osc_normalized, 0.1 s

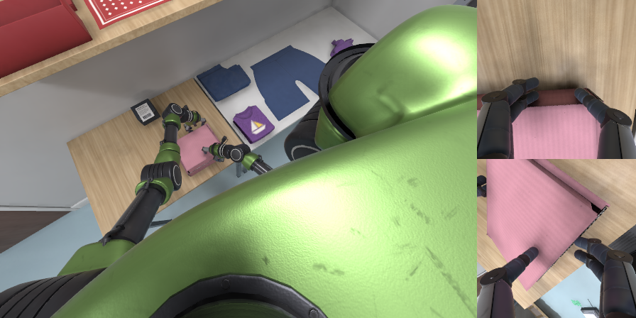R 398 -74 891, 34 27 -90, -71 -55 -43, 55, tips 0 -37 145, 12 35 146, -12 35 147. L 619 -93 854, 14 -2 -99, -16 -99 0, 55, tips 0 37 146, 12 -35 147, -12 -35 147. Base. Camera 76 -30 1709, 26 -18 -95, -56 -83 0

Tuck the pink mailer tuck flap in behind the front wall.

[0.000, 0.000, 0.000, -0.020, 0.029, 0.011, 0.16, 0.000, 0.002, 0.007, 0.000, 0.000, 0.000, 0.000, 0.000, 0.000, 0.000, 0.000, 0.000, 0.000, 0.000, 0.000, 0.12, 0.000, 0.000, 0.000, 0.000, 0.000, 0.000, 0.000, 0.000, 0.000, 0.000, 0.000, 0.000]
